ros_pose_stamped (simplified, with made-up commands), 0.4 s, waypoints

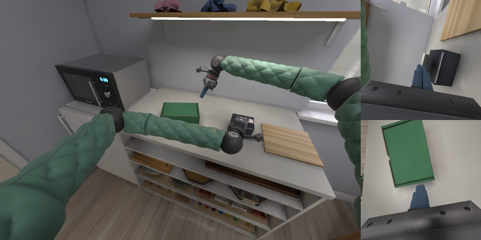R 894 -138 155, 1 34 -94, 100 -4 0, 0. L 662 -320 137, 79 -59 -14, -14 5 -99, 0. Base. Head 0 38. Camera 152 -4 554, 78 0 -62, 0 -100 0
right_pose: {position: {x: 0.8945, y: -0.1378, z: 0.1548}, orientation: {x: -0.710, y: -0.683, z: -0.124, w: 0.121}}
right_gripper: {position: 0.0000}
left_pose: {position: {x: 0.6623, y: -0.3195, z: 0.1372}, orientation: {x: -0.352, y: 0.667, z: -0.593, w: 0.282}}
left_gripper: {position: 0.0002}
base: {forward: 0.0000, left: 0.0000, turn_left: 0.000}
head: {pan: 0.000, tilt: 0.662}

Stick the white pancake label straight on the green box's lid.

right_pose: {position: {x: 0.8948, y: -0.1374, z: 0.1545}, orientation: {x: -0.710, y: -0.683, z: -0.124, w: 0.121}}
left_pose: {position: {x: 0.6944, y: -0.2440, z: 0.1726}, orientation: {x: -0.377, y: 0.650, z: -0.584, w: 0.306}}
left_gripper: {position: 0.0000}
head: {pan: -0.001, tilt: 0.665}
